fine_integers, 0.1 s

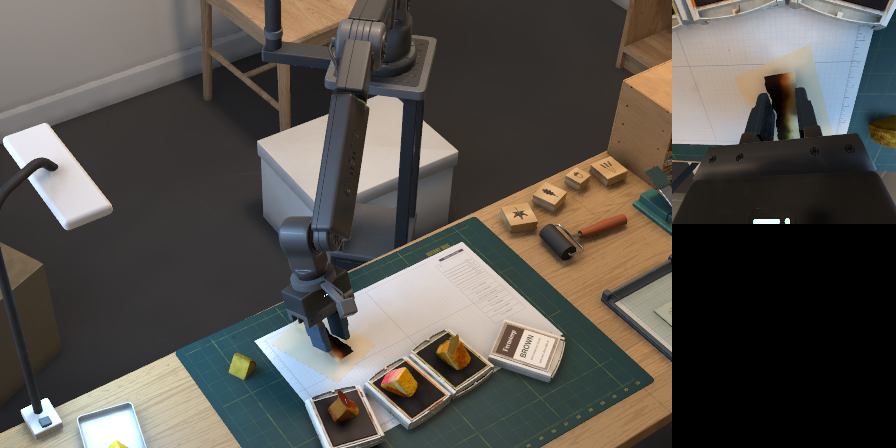R 619 23 796, 21 29 -93, 80 -60 0, 28. Camera 1789 246 2117, -73 -13 -67, -19 98 1
61917,2311,79580,-26231,-13106,-4884,2840

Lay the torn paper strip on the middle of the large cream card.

62133,2149,78354,-26253,-13026,-4884,2761
